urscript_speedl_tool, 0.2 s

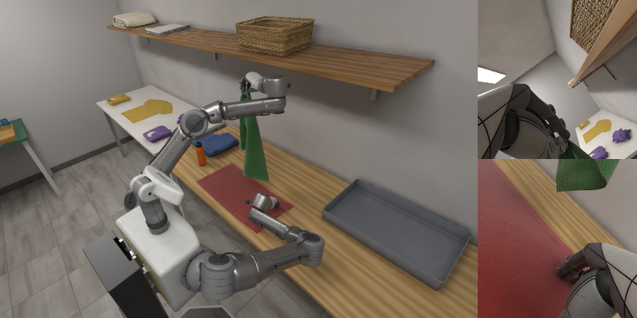R 67 1111 1009, 1 100 2, 49 -3 87, 99, tips 9 -7 134, 25 109 135, 7 108 136, -12 109 132. L 0 454 1166, -38 75 55, 43 67 -61, 0, tips 19 -50 132, 27 -61 136, 6 -61 135, -11 -54 132. Base. Camera 1131, -5 58 81, 100 9 0

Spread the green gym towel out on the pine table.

speedl(in_tool([-0.002, -0.002, 0.014, 0.00, 0.00, 0.00]), a=5) # right
rq_move(12) # right
set_thumb([0.000, 0.000, 0.000]) # right
set_index([0.000, 0.000, 0.000]) # right
set_middle([0.000, 0.000, 0.000]) # right
set_ring([0.000, 0.000, 0.000]) # right
speedl(in_tool([0.000, 0.000, 0.000, 0.00, 0.00, 0.00]), a=5) # left
rq_move(255) # left
set_thumb([0.000, 0.000, 0.000]) # left
set_index([0.000, 0.000, 0.000]) # left
set_middle([0.000, 0.000, 0.000]) # left
set_ring([0.000, 0.000, 0.000]) # left
set_base([0.000, 0.000, 0.00])
